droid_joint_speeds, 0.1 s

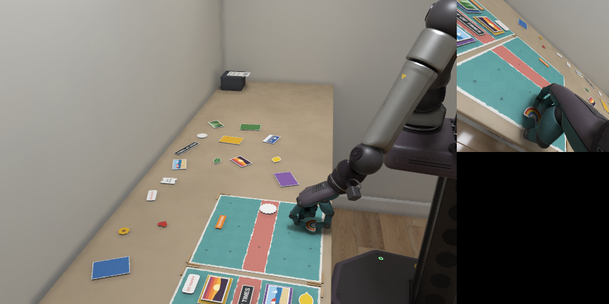R joints -91 46 -23 109 -56 22 119, 295 418 789, 0 0 -100, 99 14 0, 12, tips 17 28 107, 18 65 108, 6 45 63, -10 43 56, -22 42 51. Torso joints 636. Base. Camera 169 1287 1439, 33 -83 -45, -93 -37 -2

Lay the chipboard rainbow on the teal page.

[-0.01, 0.06, -0.01, -0.02, -0.03, -0.01, 0.05, 1.00, 0.000, 0.000, 0.000, 0.000, 0.000, 0.000, 0.000, 0.000, 0.000, 0.000, 0.000, 0.000, 0.000, 0.000, 0.000, 0.001, 0.000, 0.000, 0.00]
